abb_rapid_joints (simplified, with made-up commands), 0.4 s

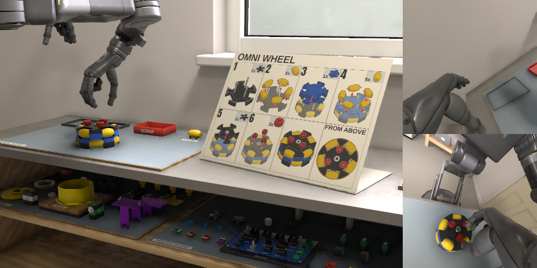R joints 95 19 -105 63 -48 89 69, 481 -82 123, 0 -1 -100, -87 50 -1, 33, tips 15 23 124, 24 71 125, 6 71 125, -10 40 66, -21 39 59. L joints 73 25 -39 93 38 -103 37, 589 163 285, 0 0 -100, -100 0 0, 96, tips 15 12 123, 21 -106 124, 4 -106 125, -13 -107 122, -28 -104 102. Torso joints 252. Base. Camera -662 -1024 361, 86 47 -22, 48 -88 -1
T_ROB_R: MoveAbsJ [94.9,18.6,-105.2,63.1,-47.8,89.1,69.3], v10, fine, tool0;
T_ROB_R: g_MoveTo 32.8;
T_ROB_R: Set_thumb [15.2,22.9,124.2];
T_ROB_R: Set_index [23.6,70.6,125.5];
T_ROB_R: Set_middle [6.0,70.7,125.3];
T_ROB_R: Set_ring [-10.1,40.3,66.3];
T_ROB_R: Set_little [-21.2,39.3,59.3];
T_ROB_L: MoveAbsJ [72.6,24.7,-38.6,93.5,38.1,-103.1,37.4], v10, fine, tool0;
T_ROB_L: g_MoveTo 96.0;
T_ROB_L: Set_thumb [15.1,12.0,123.1];
T_ROB_L: Set_index [21.1,-105.7,124.2];
T_ROB_L: Set_middle [4.0,-106.2,125.3];
T_ROB_L: Set_ring [-12.5,-106.9,121.5];
T_ROB_L: Set_little [-28.1,-104.4,102.2];
Set_torso [251.6];
Set_base [0.0,0.0,0.0];

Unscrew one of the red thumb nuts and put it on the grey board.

T_ROB_R: MoveAbsJ [97.3,31.9,-108.4,81.8,-48.0,59.3,104.7], v200, fine, tool0;
T_ROB_R: g_MoveTo 33.5;
T_ROB_R: Set_thumb [15.3,22.8,124.2];
T_ROB_R: Set_index [23.8,70.3,125.6];
T_ROB_R: Set_middle [6.0,70.9,125.4];
T_ROB_R: Set_ring [-10.2,40.7,65.9];
T_ROB_R: Set_little [-20.8,39.3,59.2];
T_ROB_L: MoveAbsJ [72.6,24.7,-38.6,93.4,38.1,-103.1,37.4], v10, fine, tool0;
Set_base [-0.1,-0.1,0.0];
